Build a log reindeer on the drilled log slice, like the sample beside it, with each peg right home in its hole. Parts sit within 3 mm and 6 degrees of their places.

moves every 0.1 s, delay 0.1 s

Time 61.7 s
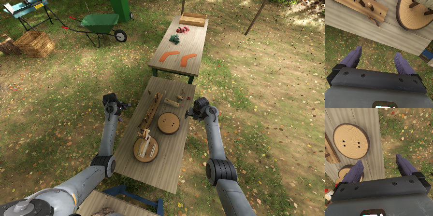C560 R559694338500600500597500477094e560630250 L425692345503600502487503401094e431650255 E517560

hold
R501496503501500500500
R504490507504501499500
R508481514508502499500
R511472520511502498500
R512463526515502498500
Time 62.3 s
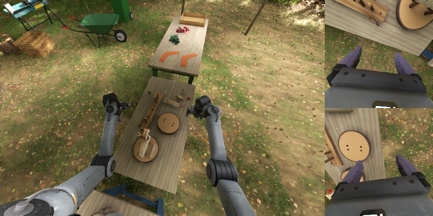C560 R562686344502599511597501475094e562630250 L425692345503600502487503401094e431650255 E517560

R513459528517502498500
R512460527518501498500
R510459526518501498500
R508458523518501498500
R505457521518500498500
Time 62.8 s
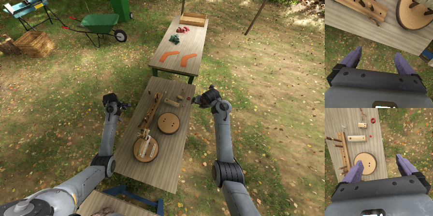C560 R567663358506590543596507473094e568630248 L425692345503600502487503401094e431650255 E517560

R502458519518499498500e509503494
R500459517518498498500
R498462513517498498500
R496465510516497499500
R496474507513497499500
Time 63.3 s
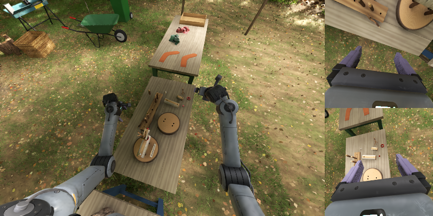C560 R567641366506571570597512480094e574632245 L425692345503600502487503401094e431650255 E517560

R496484504509498499500
R497491502505499500500
hold
R500499500501500500500
R500500500
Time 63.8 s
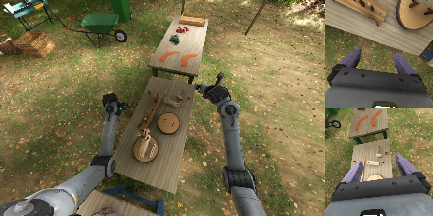C560 R566636368505564577598513483094e576632243 L425692345503600502487503401094e431650255 E517560

hold
R500503500e497504500 L500503500e500503500
R500509500e497510500 L500509500e500510500
R500515500e499516501 L500515499e500516500
R501516500e500516501 L500516500e500517500
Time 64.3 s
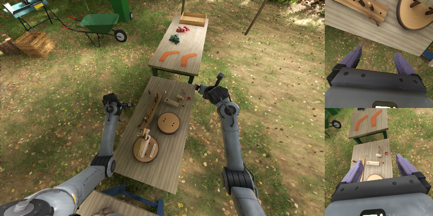C560 R566636368505564577598513483094e576633243 L425693345503600502487503401094e431650255 E517560

R500510500e500511500 L500510500e500511500
hold
hold
hold
R501501500
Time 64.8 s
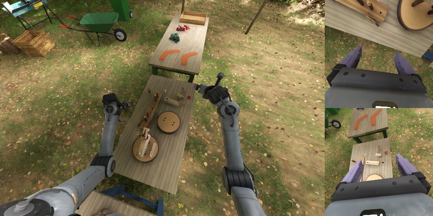C560 R566636368505564577598513483094e576633243 L425692345503600502487503401094e431650255 E517560

hold
L499502500500501500460
L496504500500504502460
L491508500499507503460
L485513500498512505500
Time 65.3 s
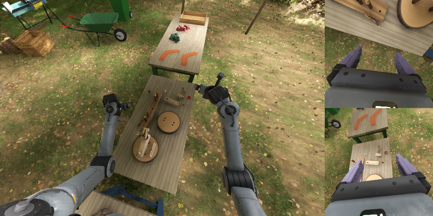C560 R566636368505564577598513483094e576633243 L423694345501600501481501402083e430650255 E517560

L482517500499515506460
L480519499499516507470
L479519498498517508500
L477516499498518507500
L477514500498518507500
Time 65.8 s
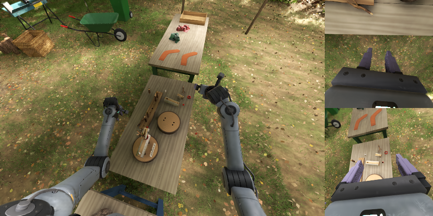C560 R566636368505564577598513483094e576633243 L411704344488599500452494413038e423649254 E517560

L477514500498517507500
L477513499498517506500
L476511499498518506500
L476509500497518506500
L477507502497517506500
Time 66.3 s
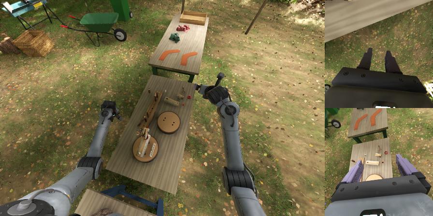C560 R566636368505564577598513483094e576632243 L398711344475597501427482434038e415648253 E517560

L477505502498517507500
L478504502498518506500
L477503502497518506500
L478500504497518506500
L479498505498517506500
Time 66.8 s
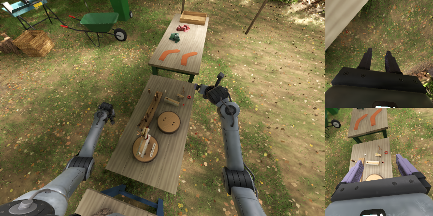C560 R566636368505564577598513483094e576633243 L386712345465593507412470464038e406645253 E517560

L480498504498517506500
L481497505497518506500
L482495507497518507500
L483492508498517507500
L484491508498517506500
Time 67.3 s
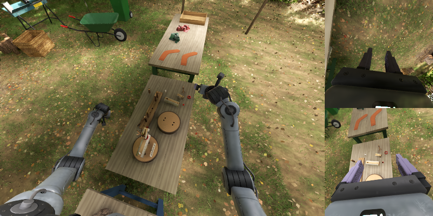C560 R566636368505564577598513483094e576633243 L375710349457589515410457496038e397641252 E517560

L487491509498518506500
L488489510498518507500
L490488510498517507500
L492487510498517507500
L494487511498517507500
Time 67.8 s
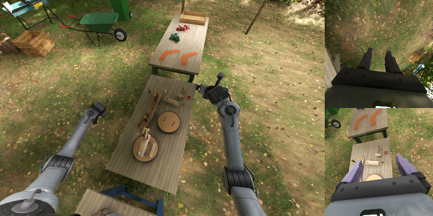C560 R566636368505564577598513483094e576633243 L369704354453584527420446527038e388636252 E517560

L496486512497517507500
L498485513498517507500
L501484513498517507500
L502485511498517507500
L504485512499518507500
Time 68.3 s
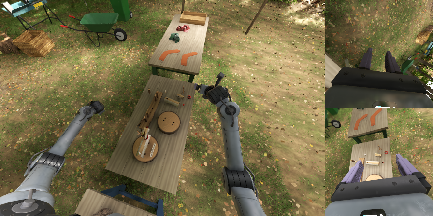C560 R566636368505564577598513483094e576633243 L369696361452579539441439553038e381629254 E517560

L506485511498518507500
L509485511498517508500
L511486512499517508500
L512487511499517507500
L514486510498517507500
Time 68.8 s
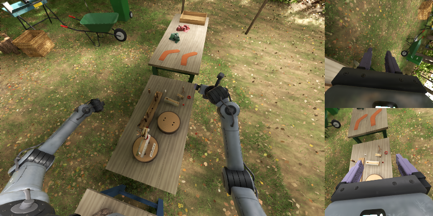C560 R566636368505564577598513483094e576633243 L374688367456573552472434570038e375621256 E517560

L517487510498517508500
L518489509499517508500
L519490508499517507500
L520490507499517507500
L523491507499518508500
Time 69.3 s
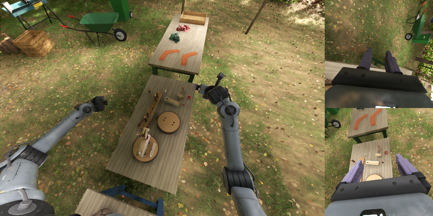C560 R566636368505564577598513483094e576633243 L384681372465569563506434575038e371615258 E517560

L523493505499517508500
L524494504498517508500
L525495503498517508500
L526496503499517508500
L527499501499517508500
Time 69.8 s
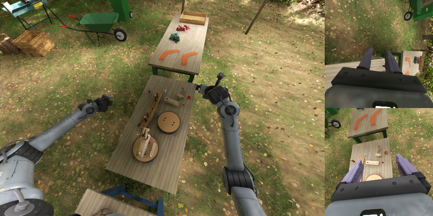C560 R566636368505564577598513483094e576633243 L397678374476567571540440570038e370612260 E517560

L528500500499517507500
L528502499499517507500
L528503498499517508500
L528505497499517508500
L529507496499518508500
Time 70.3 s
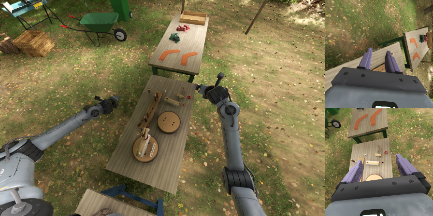C560 R566636368505564577598513483094e576633243 L413680373490566575569450553038e371611262 E517560

L529508495499518508500
L528510494499517508500
L528511493499517507500
L528513492499517507500
L527515491499517508500
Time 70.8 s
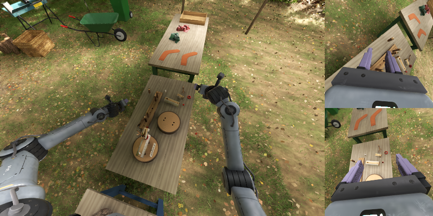C560 R566636368505564577598513483094e576633243 L429685370505567574589463527038e374613265 E517560

L526517491499517508500
L526518490499517508500
L525519489499517508500
L523520488499517507500
L522522488499518507500
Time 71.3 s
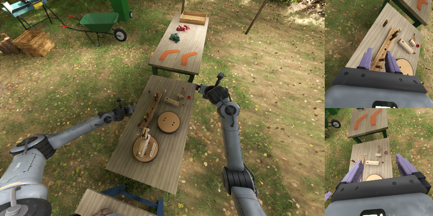C560 R566636368505564577598513483094e576633243 L443696364518570569597478497038e378616267 E517560

L521523487500518508500
L521524487500517508500
L519525486500517508500
L517525486500517508500
L514526487500516507500
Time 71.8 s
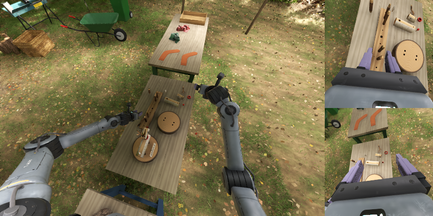C560 R566636368505564577598513483094e576633243 L454709357529574561593493464038e383620270 E517560

L512527488500514506500
L509524490500511505500
L506518494500506503500
L502511498500503502500
L500505499
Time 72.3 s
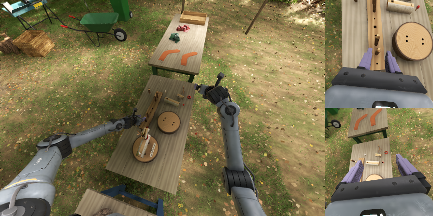C560 R566636368505564577598513483094e576633243 L458720353533576555586500448038e389624271 E517560

L500501501
hold
hold
hold
L501503501
L502508503
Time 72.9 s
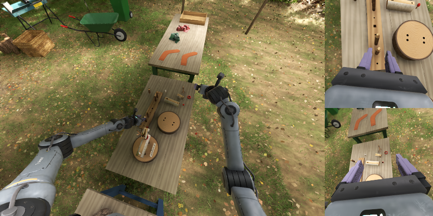C560 R566636368505564577598513483094e576633243 L458721353533577555586500448038e390625271 E517560

R500500500 L504516506
L505521508
L506523508
L505523508
L504519506
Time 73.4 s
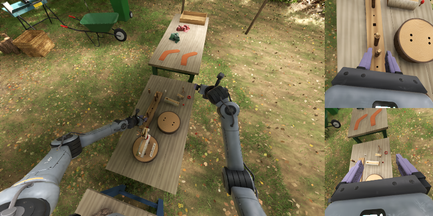C560 R566636368505564577598513483094e576633243 L460731357533576555586500448038e401630273 E517560

L503513505
L501508504500499500500
L501504502
hold
hold
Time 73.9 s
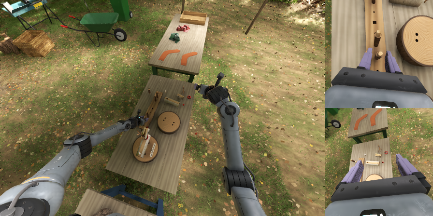C560 R566636368505564577598513483094e576633243 L462736359533576555586500449038e406633274 E517560

L500500500500500500462
hold
hold
hold
hold
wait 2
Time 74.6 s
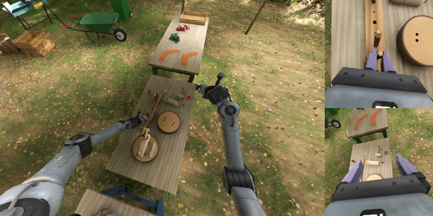C560 R566636368505564577598513483094e576633243 L462736359533576555586500449017e406633274 E517560

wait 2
L500497500
L500492500
L500482500
L500473501
L500462501
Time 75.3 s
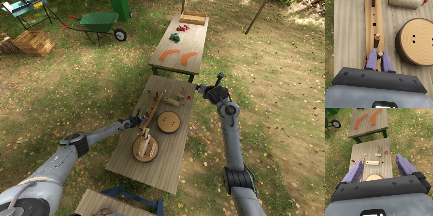C560 R566636368505564577598513483094e576633243 L462729359533576556586500449017e400629274 E517560

L500455500
L499451500
L500452500
L501462500
L501475501
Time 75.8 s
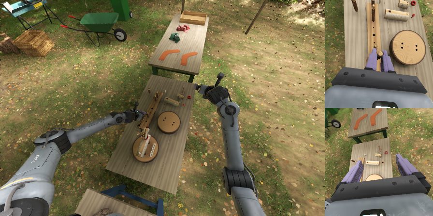C560 R566636368505564577598513483094e576633243 L462704359533576556586500449017e387618275 E517560

L500488500
hold
hold
hold
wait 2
B500502495
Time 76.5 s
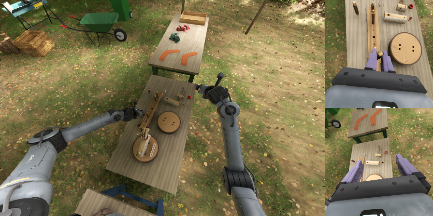C560 R566636368505564577598513483094e576633243 L462701359533576555586500449017e385617275 E517560

B500505486
B500509476
B501513466
B501516457
B501519449
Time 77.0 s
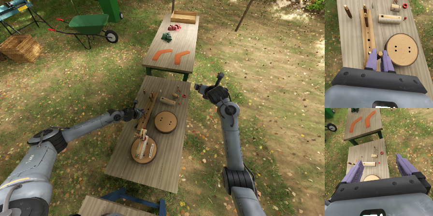C560 R566636368505564577598513483094e576633243 L462701359533576555586500449017e385617275 E517560

B501522442
B502525436
B502527430
B502528426
B503529423
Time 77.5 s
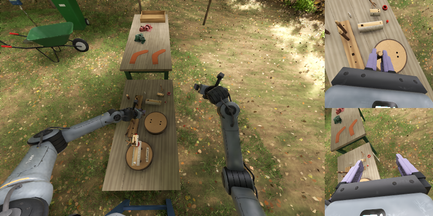C560 R566636368505564577598513483094e576633243 L462701359533576555586500449017e386617275 E517560

B503530421
B503530420
B503529422
B502528424
B502527427
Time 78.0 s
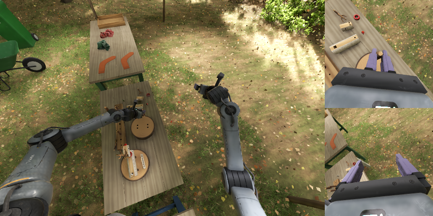C560 R566636368505564577598513483094e576633243 L462701359533576555586500449017e386617275 E517560

B502526431
B502524437
B502521444
B501518452
B501515460
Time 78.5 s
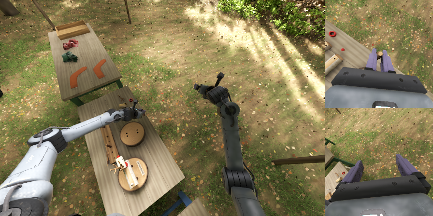C560 R566636368505564577598513483094e576633243 L462701359533577555586500449017e385617275 E517560

B500512468
B500508478
B500504488
hold
hold
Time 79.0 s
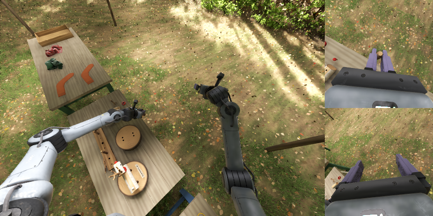C560 R566636368505564577598513483094e576633243 L462701359533576555586500449017e385617275 E517560

hold
hold
hold
L494501496500498500500
L486503490500496500500
L475507482500494500500
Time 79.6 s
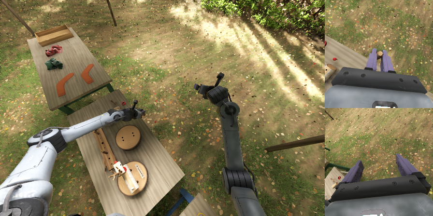C560 R566636368505564577598513483094e576633243 L460702358532576556587500451017e383616273 E517560

L467510476500492500500
L462513471500490500500
L460514469500489500500
L460514467500490500500
L461513466500490500500
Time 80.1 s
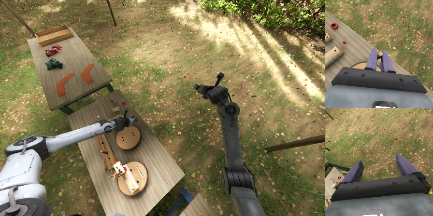C560 R566636368505564577598513483094e576633243 L441708343522577561594500467017e371612262 E517560

L461513466500490500500
L461513466500490500500
L462513466500490500500
L465513467500490500500
L472516474500492500500
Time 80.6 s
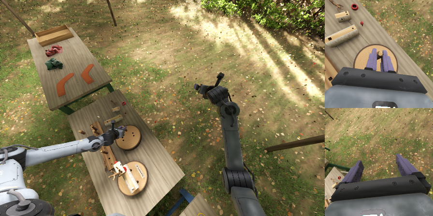C560 R566636368505564577598513483094e576633243 L419715324510577563599500485017e363607252 E517560

L480518481500495501500
L489515490
L496510496500499500500
L499505499
hold
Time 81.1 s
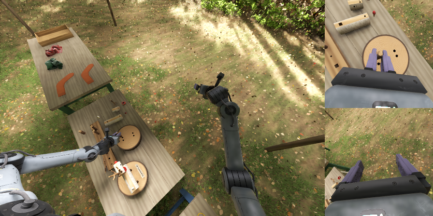C560 R566636368505564577598513483094e576633243 L412722316505577564600500492017e364609250 E517560

hold
L501501501
L501503501
L501506500501500500500
L500508500
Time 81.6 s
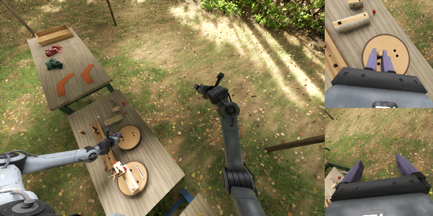C560 R566636368505564577598513483094e576633243 L412724317505576564600500492017e365611250 E517560

L500509500
L501508500
L500508500
L500508500
L500508500
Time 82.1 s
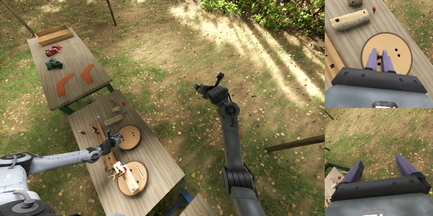C560 R566636368505564577598513483094e576633243 L412729317505576564600500492017e367614250 E517560

L500507500
L500505500
L500503500
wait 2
L500502500500500500522
L500501500
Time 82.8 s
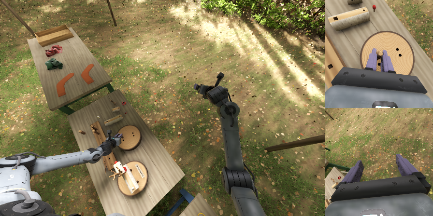C560 R566636368505564577598513483094e576633243 L412730317505576565600500492017e368616250 E517560

hold
L500500500
L500496499
L500491497
L500484494
